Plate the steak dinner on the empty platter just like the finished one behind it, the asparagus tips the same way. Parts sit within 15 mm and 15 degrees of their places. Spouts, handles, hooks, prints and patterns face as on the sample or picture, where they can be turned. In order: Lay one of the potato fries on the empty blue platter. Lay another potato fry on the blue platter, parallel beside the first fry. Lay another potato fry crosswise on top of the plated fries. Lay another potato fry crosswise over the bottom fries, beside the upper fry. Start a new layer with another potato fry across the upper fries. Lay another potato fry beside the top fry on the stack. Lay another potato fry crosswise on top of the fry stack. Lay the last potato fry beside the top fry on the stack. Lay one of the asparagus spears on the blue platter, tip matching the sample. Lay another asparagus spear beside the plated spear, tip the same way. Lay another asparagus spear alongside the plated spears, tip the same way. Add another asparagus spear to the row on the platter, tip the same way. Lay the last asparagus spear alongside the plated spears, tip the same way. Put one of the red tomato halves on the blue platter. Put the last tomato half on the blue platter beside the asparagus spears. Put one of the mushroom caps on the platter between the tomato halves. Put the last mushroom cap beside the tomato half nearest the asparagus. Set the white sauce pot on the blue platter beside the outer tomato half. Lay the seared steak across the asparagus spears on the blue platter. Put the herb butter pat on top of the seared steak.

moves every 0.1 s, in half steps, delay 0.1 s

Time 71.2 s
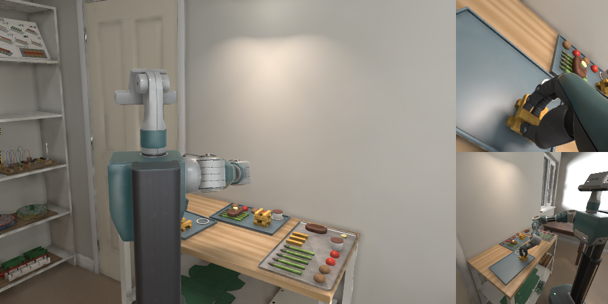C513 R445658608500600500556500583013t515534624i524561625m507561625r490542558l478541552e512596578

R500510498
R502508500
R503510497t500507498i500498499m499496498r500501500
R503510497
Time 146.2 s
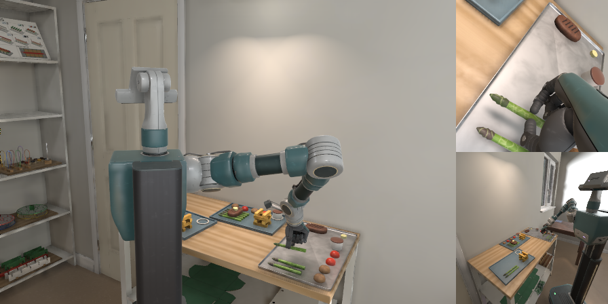C513 R564661549491598483549519585002t518534606i518557608m507544564r490542558l478541552e565553475

R399454579497502503500e521528555
R396470584e527548574
R392482583496502501500e528558596
R389490581496504501500
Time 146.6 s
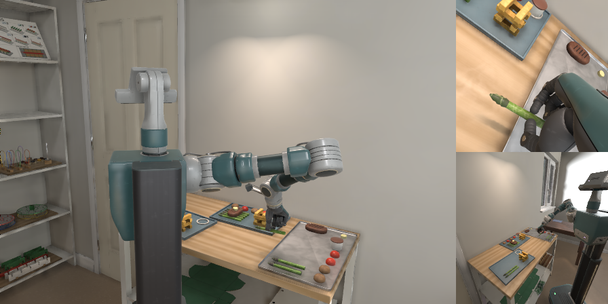C513 R545652564489598482550521584002t518534606i518557608m507544564r490543557l478541552e568556484

R387496580
R387498578499504502500
R387498578497504503500
R386498576
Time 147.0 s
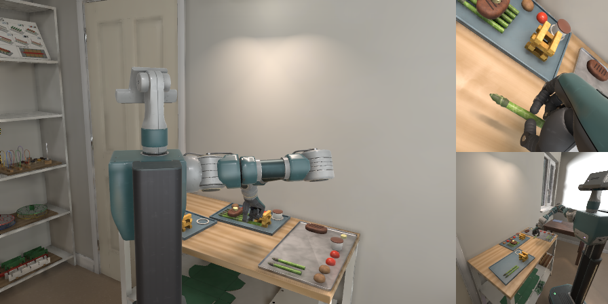C513 R523651580487597481552523582002t518534606i518557608m507544564r490543557l478541552e571568509

R386500574496504501500
R385500570
R383498570499504502500e434544624
R382498568499504502500
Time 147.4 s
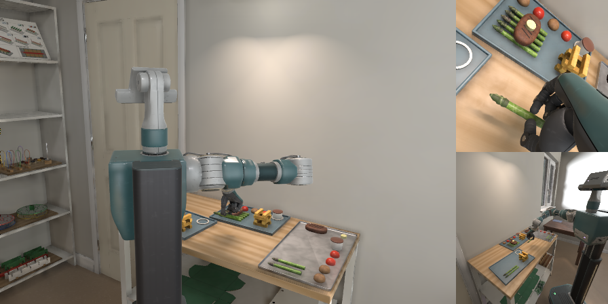C513 R500651596486597479554525580002t518534606i518557608m507544564r490543557l478541552e563580537

R382498566499504502500
R381498564498504500500
R380498565498504500500
R379498563499504502500
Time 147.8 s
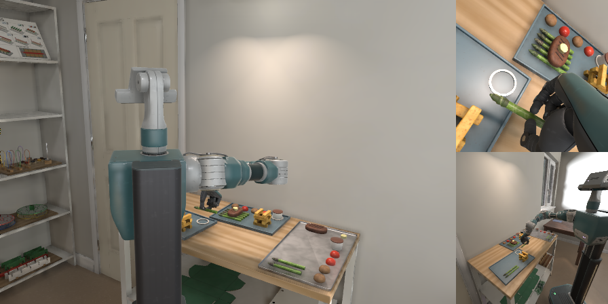C513 R476651609484596478557527578002t518534606i518557608m507544564r490543557l478541552e546588559

R378498559e390514573
R378498559499504502500e387508563
R376498557
R377504555500504502500
